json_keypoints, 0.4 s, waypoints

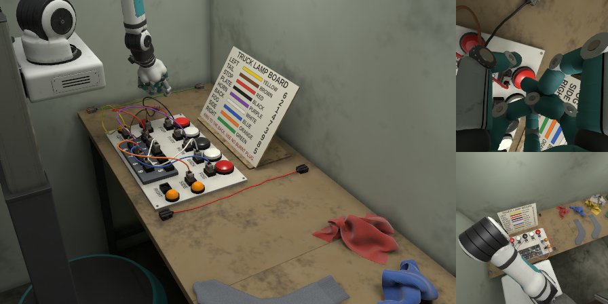R 438 205 143, 35 24 -91, 81 -57 16, 28, tips 0 -35 147, 25 -10 108, -4 -6 133, -14 20 147, 20 6 93. Base. Camera -132 -1307 894, 42 73 -54, 87 -49 1
{"arm": {"points": [396.1, 176.7, 251.8, 418.5, 218.5, 139.1, 457.0, 191.5, 146.8], "thumb": [0.0, -34.5, 146.8], "index": [24.7, -9.6, 107.5], "middle": [-4.0, -5.7, 133.0], "ring": [-14.0, 19.5, 146.8], "little": [19.9, 6.3, 92.9]}, "base": [0.0, 0.0, 0.000]}

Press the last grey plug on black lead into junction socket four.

{"arm": {"points": [366.2, 190.0, 183.6, 404.4, 267.2, 96.7, 445.0, 245.1, 108.0], "thumb": [0.0, -34.2, 146.8], "index": [25.1, -9.6, 108.1], "middle": [-4.2, -6.1, 132.6], "ring": [-13.9, 19.7, 146.5], "little": [19.3, 6.6, 93.8]}, "base": [0.0, 0.1, 0.000]}
